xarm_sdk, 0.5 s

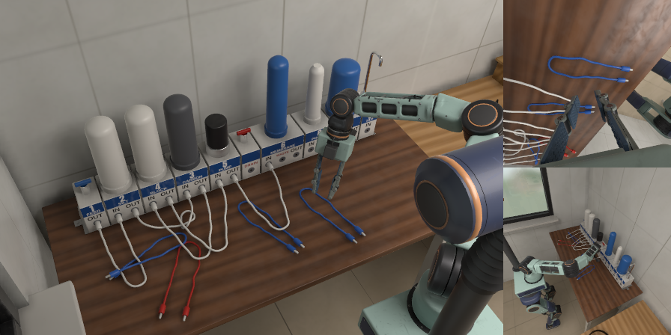R 513 25 125, -19 24 -95, -76 -64 0, 37. Base. Camera -316 605 1298, 62 -26 -74, -39 -92 -1
arm.set_servo_cartesian([513.3, 25.3, 124.8, -179.7, 17.7, -49.8])
arm.set_gripper_position(225)
base.move(0.0, 0.0, 0.0)

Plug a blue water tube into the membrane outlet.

arm.set_servo_cartesian([461.5, 9.3, 117.3, -180.1, 17.6, -11.5])
